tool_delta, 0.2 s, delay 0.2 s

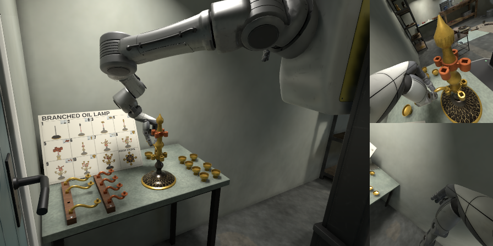R 442 -4 1169, 6 100 2, -55 2 83, 104, tips 9 -10 133, 25 112 135, 7 113 135, -11 113 131. L -127 386 967, 11 98 -19, -85 0 -53, 0, tips 17 -41 134, 18 -60 135, 7 -47 72, -11 -44 63. Base. Camera 543, 1 28 96, 100 -5 0

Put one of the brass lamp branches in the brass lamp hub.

R500500500r500500500 L502499502499496502500t502484494i502515494m500499496r500497497 B500500500
